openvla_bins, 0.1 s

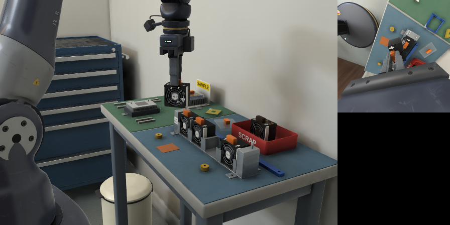R 18 -85 888, 1 95 32, 34 -30 89, 11. Base. Camera 382, 0 -95 -32

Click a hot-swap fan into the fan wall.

141 132 116 128 154 136 0 128 128 128
